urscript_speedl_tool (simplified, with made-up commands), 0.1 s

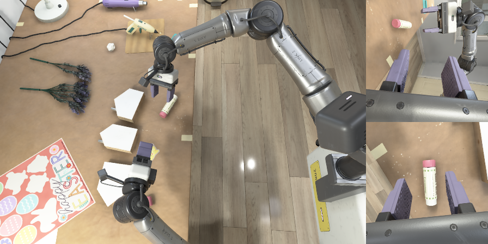R -138 806 480, -15 87 -47, -92 6 40, 51. L -176 736 242, 9 26 96, 33 -92 21, 50. Camera 1676, -7 91 41, 100 8 0

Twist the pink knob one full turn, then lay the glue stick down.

right: speedl(in_tool([-0.074, -0.013, 0.065, -0.11, -0.09, 0.06]), a=5)
right: rq_move(88)
left: speedl(in_tool([0.000, 0.000, -0.001, 0.00, 0.00, 0.00]), a=5)
left: rq_move(121)
